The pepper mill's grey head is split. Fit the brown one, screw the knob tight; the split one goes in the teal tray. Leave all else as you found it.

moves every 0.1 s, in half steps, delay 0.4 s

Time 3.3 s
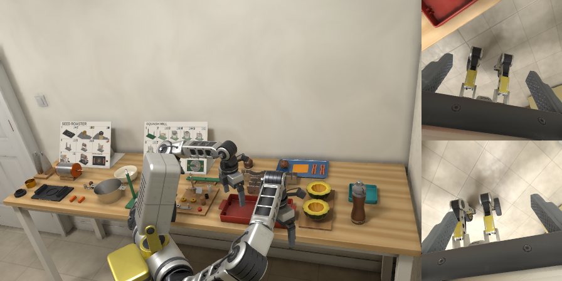C527 R520714481500600500548500412110e490673417 L485715542500600500548500412110e423673578

hold
R500496500 L500496500
R500488500e500488500 L500488500e500488500
R500476500e500474500 L500476500e500474500
R500464500e500462500 L500464500e500462500
R500454500e500458500 L500454500e500458498
R500446500e498456502 L500446500e500456498
R500452500e500458502 L500452500e500458498
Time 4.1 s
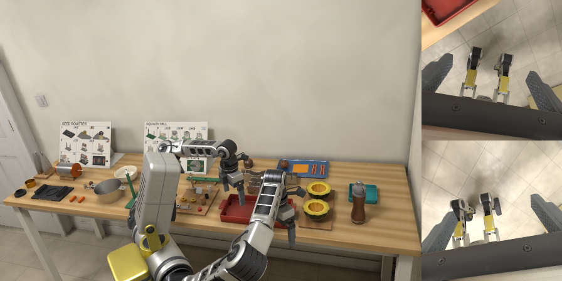C527 R520711481500600500548500412110e490671417 L485713542500600500548500412110e423670578

R500458500e500458500 L500458500e500458500
R500462500e500458500 L500460500e500458500
R500460500e500458500 L500458500e500458500
R500458500e500458500 L500458500e500458500
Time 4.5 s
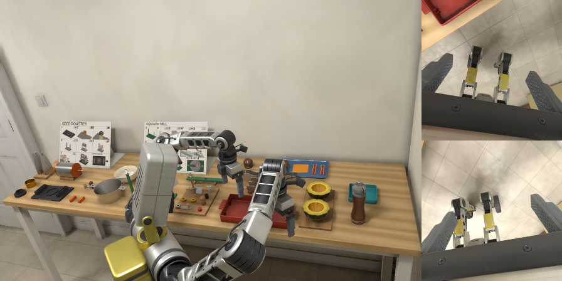C527 R520700481500600500548500412110e490662417 L485702542500600500548500412110e423661578

R500456500e500458500 L500458500e500458500
R500458500e500458500 L500460500e500458500
R500460500e500458500 L500460500e500460500
R500462500e500460500 L500460500e500460500
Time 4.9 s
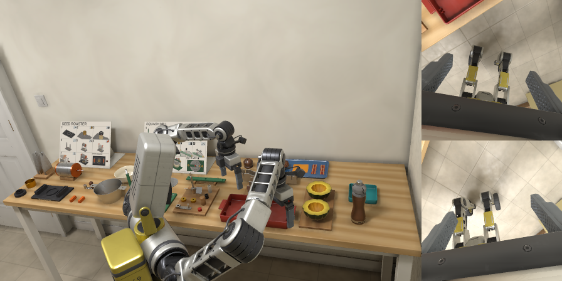C527 R520692481500600500548500412110e490653417 L485693542500600500548500412110e423652578

R500460500e500460500 L500460500e500460500
R500462500e502460500 L500462500e500460500
R500460500e502460500 L500462500e500460502
R500462500e502460500 L500462500e500460502
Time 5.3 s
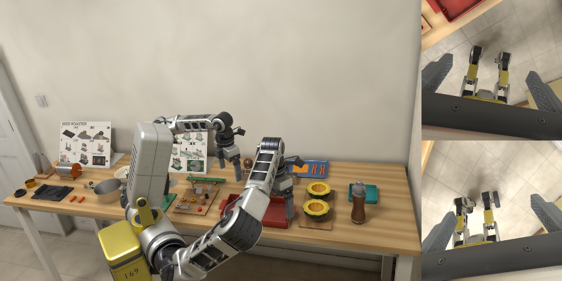C527 R520683481500600500548500412110e490644417 L485684542500600500548500412110e423643578

R500470500e502460498 L500468500e500460502
R500482500e502472498 L500482500e500472502
L500494500
hold
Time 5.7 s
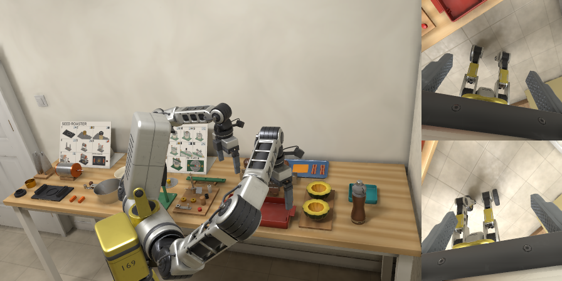C527 R520674481500600500548500412110e490635417 L485676542500600500548500412110e423634578

hold
hold
hold
B501500498
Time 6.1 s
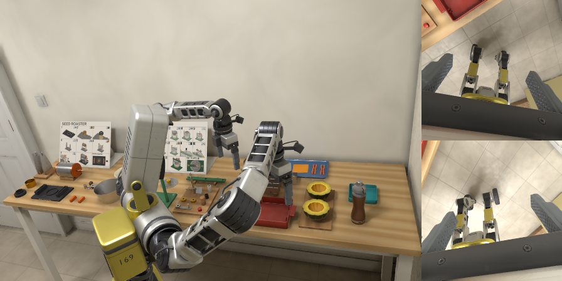C527 R520672481500600500548500412110e490631417 L485674542500600500548500412110e423631578

B506500490
B514500477
B524499462
R504502499 L506502499 B532498448
R504502497 B538498438
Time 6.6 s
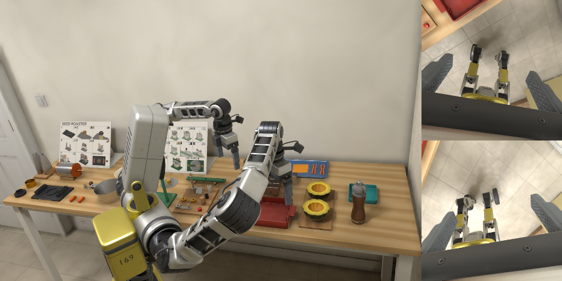C527 R520672481500600500547500412110e490631416 L485673542500600500547500412110e425631578

B542498431
R500500498 B544497427
B544497427
B543497430
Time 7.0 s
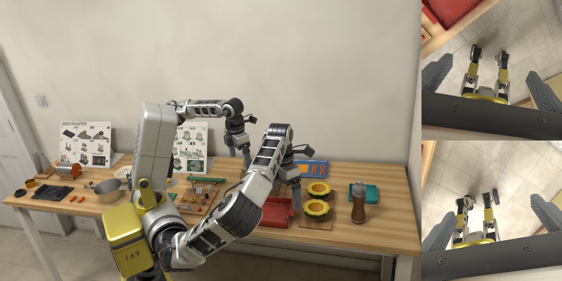C527 R529672471500600500536500407110e492632410 L502673536500600500536500407110e450631579

B539498436
B533498445
B526499457
B518499471
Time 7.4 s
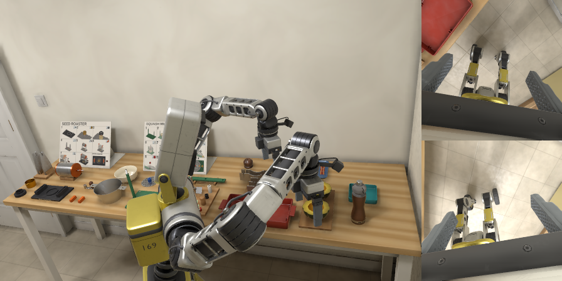C527 R541672451500600500515500401110e491632399 L529673520500600500515500401110e488631574

R498498502 B508500486
R499498504 L497498505 B506500500
B516500512
B532500521
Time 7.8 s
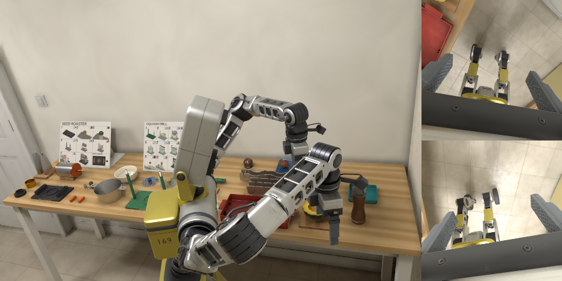C527 R547672436500600500500500400110e490632393 L546673506500600500500500400110e510631567

B546501529
R508504500 B555502535
B559502538
B558502538
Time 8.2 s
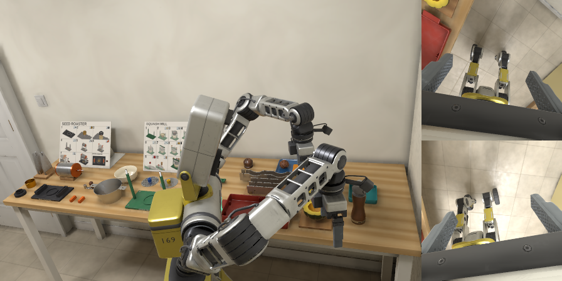C527 R552671437501600500501500400110e500631394 L549673507501600500500500400110e515631569

B553502534
B544502528
B531501520
B516500511
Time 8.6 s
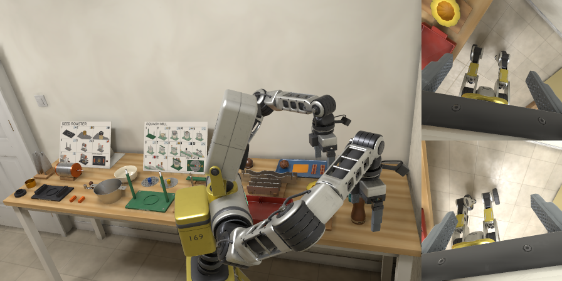C527 R582672449500600500511500401110e535631402 L572673519500600500511500401110e531631576

L495498497
hold
hold
hold
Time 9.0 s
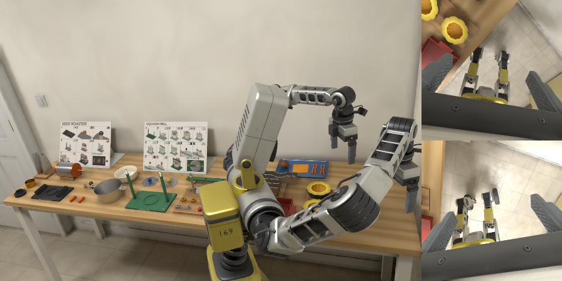C527 R602672461500600500519500402110e555631408 L587674529500600500519500402110e540631582

hold
hold
R501506506502498498475 L500502502500500500460
R507534533510486490500e514520487 L512516508500506500460
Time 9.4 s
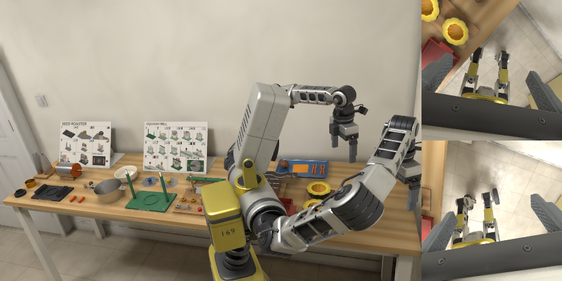C527 R602672460500600500519500402110e554631408 L587673529500600500519500402110e539631582

R512564561521474482500e526540479 L521530516500512500460
R517578578526468479500 L529540523500514500479
R518582582528464476500 L529542525500514500500
R515582585528464474500 L529542525500514500500
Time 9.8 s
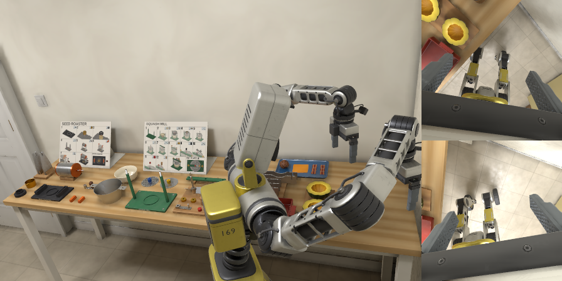C527 R602673462502600501520501402085e556633407 L587674529500600500518500402086e540632582

R515582585530464474500e527538495 L529542523500514500500
R516580582530464476500e529538501 L531542524500514500500
R514580583530464476500 L531542524500514500500
R513580585528464474500 L529542525500514500500
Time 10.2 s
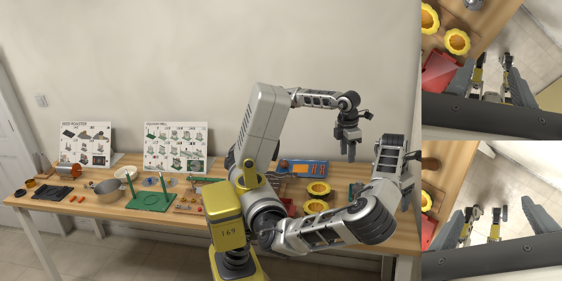C527 R606690478515597521545513411085e562642404 L593682534500600500508500400050e543637585

R513580585528464474500 L529542523500514500500
R512580583530464476500 L529542523500514500500
R510580582530464476500e543560532 L531542524500514500500
R510580582530466474500 L531542524500512498500
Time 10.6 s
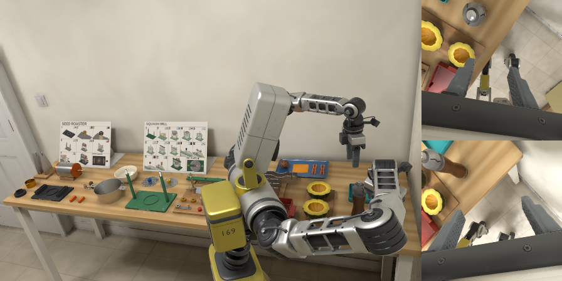C527 R609707496523586546569519430085e569651405 L600691539500600500497500400050e547643587

R509574578528468474500 L527540523500512498500
R505554556519476482500e525572526 L520528517500510500500e506510499
R504530530510486490500e512560508 L510516508e504502497
R505518526509496492500e510514522 L505506503500502500500
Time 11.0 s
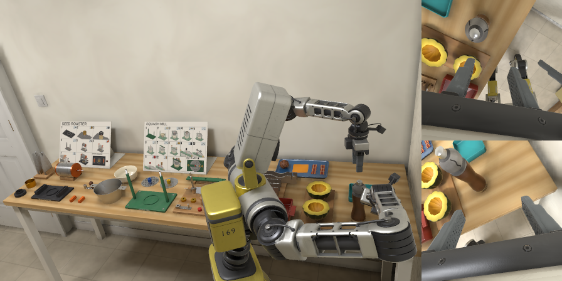C527 R611724514522570568587517455085e579664412 L606700544500600500487500401050e550649589

R506518529509498492500e512438561 L505506503500502500500
R501514518505492495500e505394589 L505508505500504500500
R502512502502490498500e500430561 L505508505
R503514504504492497500e504496522 L505508503500502500500
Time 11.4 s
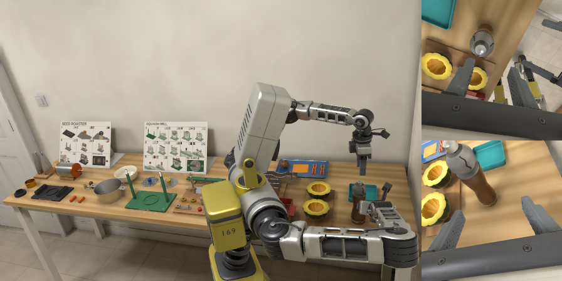C527 R612734524518558579595512470085e583675417 L610706547500600500481500402050e551651589

R502518512505492495500e509528504 L507510503500502500500
R503516516505492495500e509532504 L507510505500504500500
R502518520507492495500e510536508 L507508507
R503536538514484489500e514564520 L512516510500508498500
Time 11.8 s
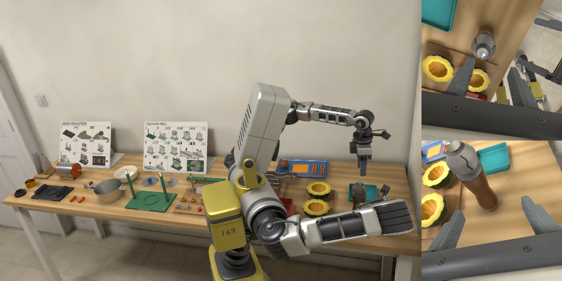C527 R612737527516555582597509475085e584662430 L611707548500600500479499402050e551652589

R504550552517478484500e517590533 L517524513500512500500
R501538538512484488500e509564523 L512520512
R500514512505494495500
hold
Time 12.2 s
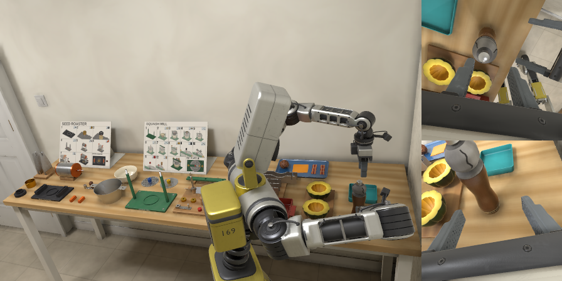C527 R613741532512549586598506482085e587672432 L612709549500600500477499403050e552653589

L500496498
hold
hold
R488512533 L485530505502500498500
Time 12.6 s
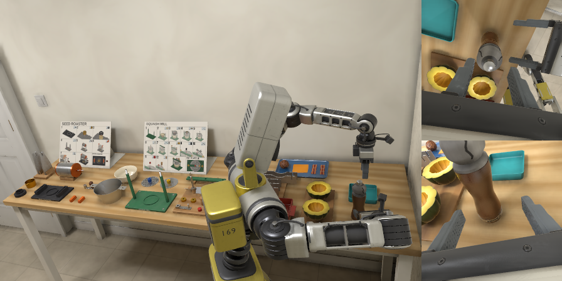C527 R613748538507542590600500493085e588680436 L614713551499600500472499404050e553655589

R478524563e502554532 L474558511e492508520
R482530575e501556547 L480562512e494520524
R498528564e499540557 L493546503
R504522550e496520552 L500526500
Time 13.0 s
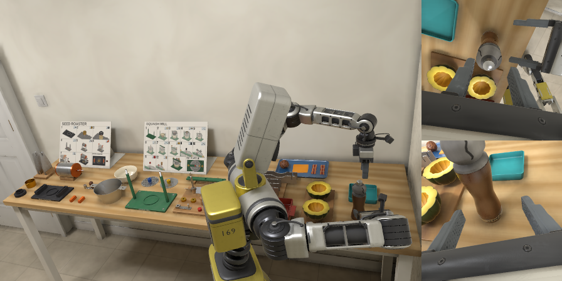C527 R613748540507542590600500492085e588681437 L613715551500600500472500404050e553655590

R501518536e496514540
R502508520
R501504506
L500500500
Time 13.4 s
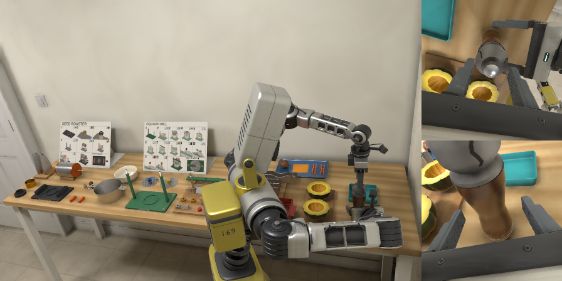C527 R611754554507542590600500492085e588690448 L611725552500600500472500404050e552659593

R500500498500500500460 L500500500500500500460
R500500500500500500460 L500500500500500500460
R500500500500500500460 L500500500500500500460
R500500500500500500460 L500500500500500500479
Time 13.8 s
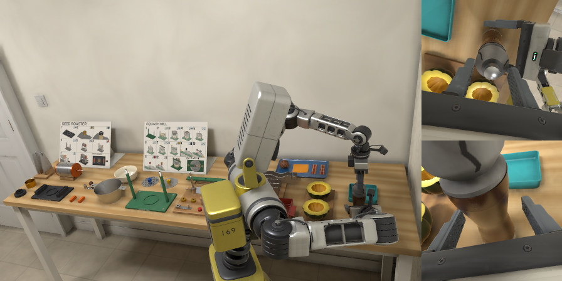C527 R611756557507542590600500492085e587691451 L611725553500600500472500404050e552659593

R500500500500500500490
R500500500500500500490
R500500500500500500490
hold
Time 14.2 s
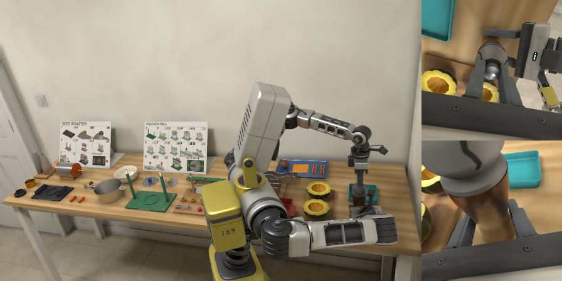C527 R611756557507542590600500492047e587691451 L611725552501600500472500404020e552659593

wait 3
L500500500500456500500
L500500500500410500500
L500500500500390500500
L500500500498390500500e496480491
L500500500498390500500
L500500498500390500500
L500500498500390500500
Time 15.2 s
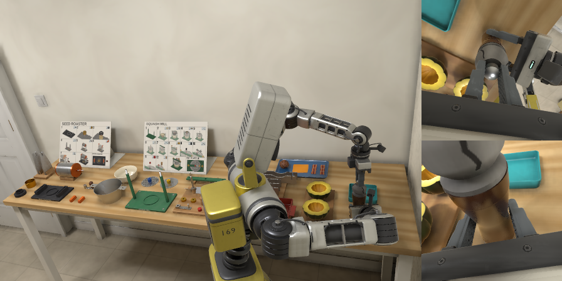C527 R611756557507542590600500492047e587691451 L611725553500600500514500401020e552658592

L500500500500390498500
L500500500500390498500e496480491
L500500500500390498500e498488492
L502500500500390500500
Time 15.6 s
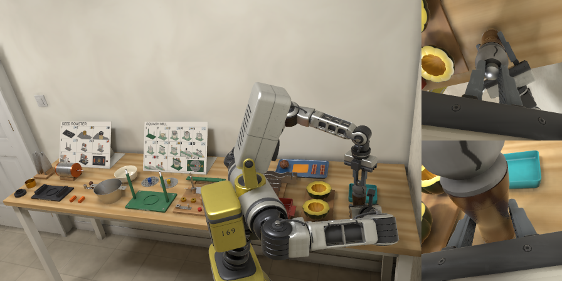C527 R611756557507542590600500492047e587691451 L611725552500600500581500442020e552654590

L502500500500390498500e500498498
L500500500500390498500e499502504
L500500500500390498500
L502500500500390500500e500502502
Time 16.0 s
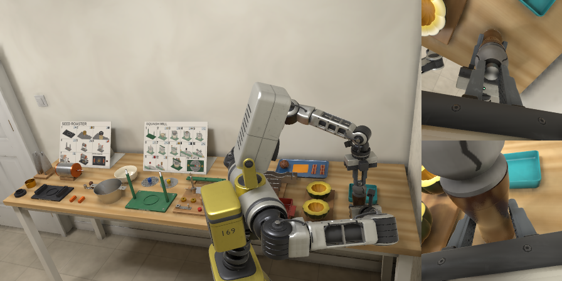C527 R611756557507542590600500492047e588691451 L611725552500600500598500519020e551651589

L502500500500390500500
L502500500500388498500e500500500
L500500500500388498500
L502500500500390500500e500498498
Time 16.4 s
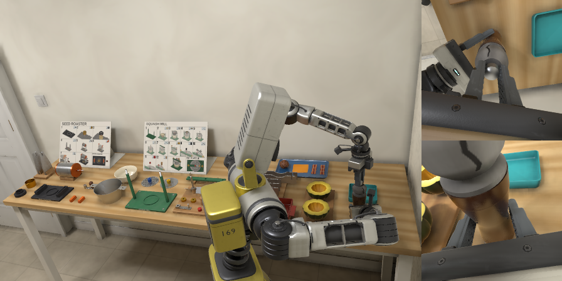C527 R611756557507543590600500492047e588691451 L611725552500600500554500584020e551651589

L502500500500390500500e500504502
L500500500500390500500
L500500502500390500500e500502502
L500500500500390500500
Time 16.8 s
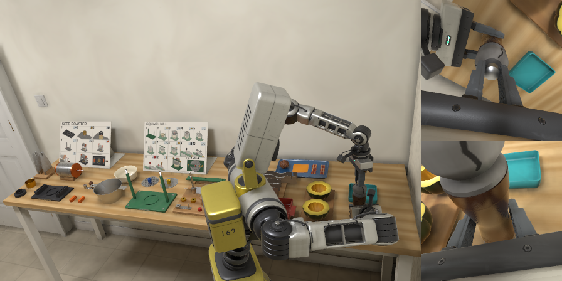C527 R611756557507543590600500492047e588691451 L611725552500600500475500597020e551651588

L500500502500390500500e500500500
L500500500500390500500e500500500
L500500500500390500500
L500500500500390500500
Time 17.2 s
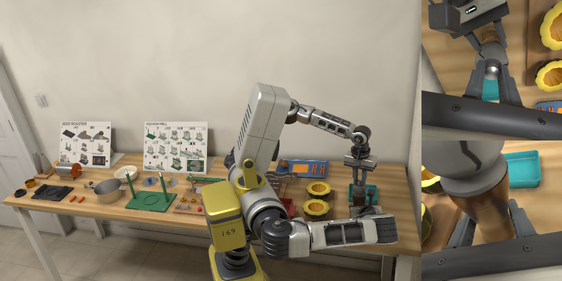C527 R611756557507543590600501492047e588691451 L611725552500600500413500548020e551651589

L500500500500396500500
L500500500500434500500
L500500500500476500500
hold
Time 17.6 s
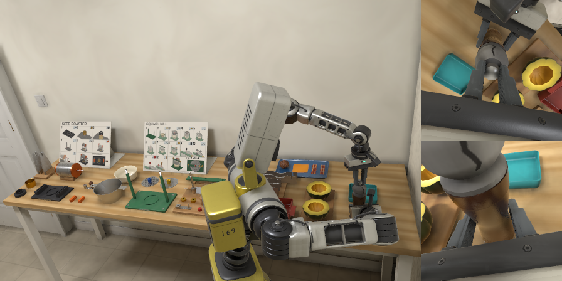C527 R611756557507543590600500492047e588691451 L611725552500600500405500470020e551649587

hold
L500500500500500500514
hold
hold
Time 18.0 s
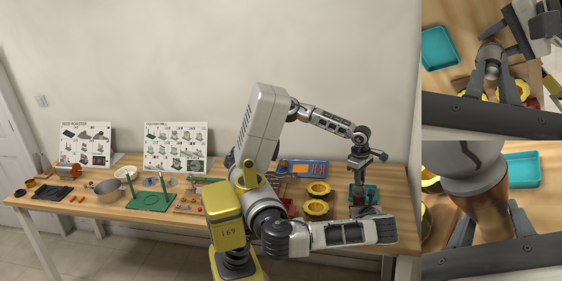C527 R611756557507542590600500492047e587691451 L611725552500600500424500435020e551648586

hold
L500500500500526500500
L500500500500570500500
L500500502500600500500
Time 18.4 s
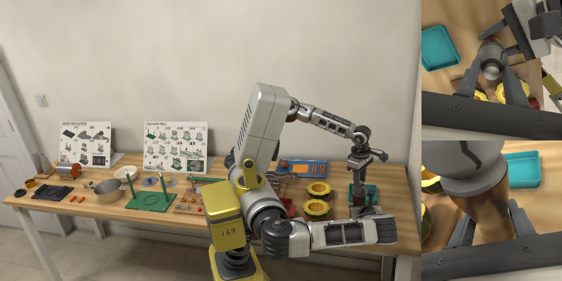C527 R611756557507542590600500492047e588691451 L611725552500600500424500435034e551648586

L500500500500610500500
L500500500500612500500
L500500500500614500500
L500500502500614500500
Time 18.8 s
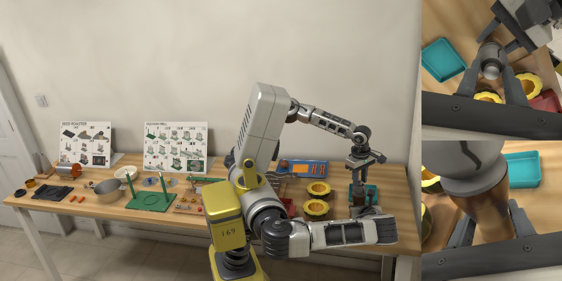C527 R611756557507542590600500492047e588691451 L611725552500600500404500473034e551650588

L500500500502614500500
L500500500502612500500e501510506
L500500500500612500500
L500500500500614500500
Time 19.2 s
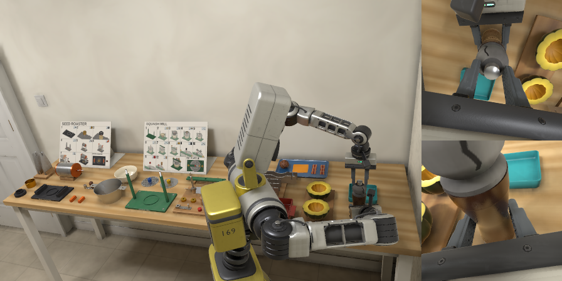C527 R611756557507542590600500492047e588691451 L611725553500600500416500554034e552655591

L500502500500614500500
L500500500500612500500
L500500500500612500500
L500500500500614500500e500506502
